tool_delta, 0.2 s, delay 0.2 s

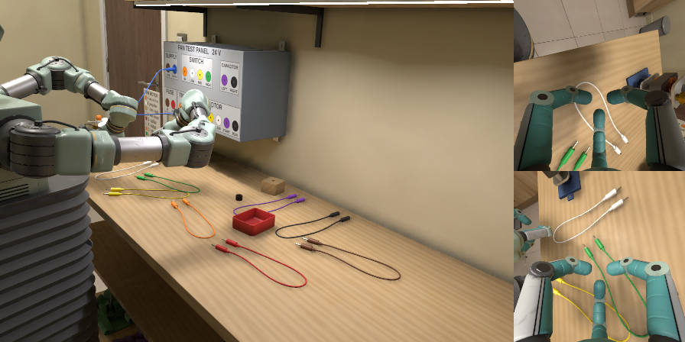R -298 427 1451, -51 79 35, 83 55 -2, 25, tips 0 -21 133, 17 10 133, -17 10 133. L -518 455 1454, -48 80 36, -64 -60 48, 24, tips 0 20 133, 17 -10 133, -17 -10 133. Base. Camera 533, 2 31 95, 100 -5 0

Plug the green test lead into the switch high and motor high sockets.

R504501540500493537499t500500500i501500500m500500500 L500500500500500500501t500500500i500500501m499500500 B500500500
